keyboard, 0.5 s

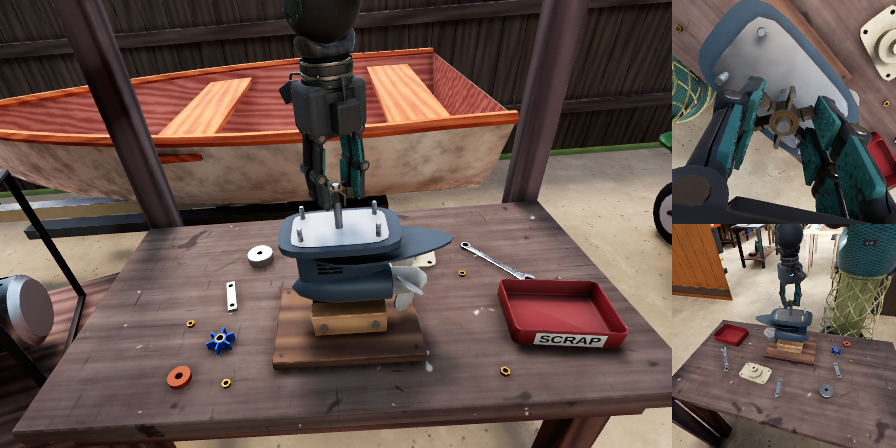R -19 259 474, 0 100 0, 86 0 50, 41. Base. Camera 553, -4 56 83, 100 7 0

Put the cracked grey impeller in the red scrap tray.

> d35 r43 s3 e1 x10
